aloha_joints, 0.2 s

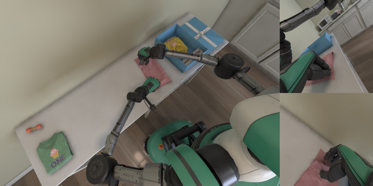R joints 86 6 -81 61 47 -63 48, 665 60 38, 1 -1 -100, 98 22 1, 36, tips 15 21 125, 21 72 125, 4 73 125, -12 72 122, -28 74 109. L joints 59 61 -68 114 101 -30 -41, 467 65 21, 13 -36 -92, -33 86 -39, 0, tips 14 -43 125, 22 -50 126, 4 -49 126, -12 -47 122, -28 -49 109. Torso joints 196. Base. Camera 236 293 759, 30 -15 -94, -42 -91 1
[1.025, 1.068, -1.186, 1.990, 1.762, -0.523, -0.707, 0.00, 0.014, -0.043, 0.125, 0.022, -0.050, 0.126, 0.004, -0.049, 0.126, -0.012, -0.047, 0.122, -0.028, -0.049, 0.109, 1.507, 0.110, -1.409, 1.070, 0.818, -1.098, 0.832, 0.38, 0.015, 0.021, 0.125, 0.021, 0.072, 0.125, 0.004, 0.073, 0.125, -0.012, 0.072, 0.122, -0.028, 0.074, 0.109, 0.196, 0.000, 0.000, 0.000]

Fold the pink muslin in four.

[1.025, 1.068, -1.186, 1.990, 1.762, -0.523, -0.707, 0.00, 0.016, -0.059, 0.120, 0.020, -0.040, 0.122, 0.004, -0.043, 0.124, -0.012, -0.048, 0.122, -0.028, -0.049, 0.109, 1.498, 0.151, -1.408, 1.126, 0.818, -1.099, 0.827, 0.32, 0.015, 0.024, 0.125, 0.021, 0.070, 0.125, 0.004, 0.072, 0.125, -0.012, 0.070, 0.122, -0.028, 0.071, 0.109, 0.196, 0.000, 0.000, 0.000]
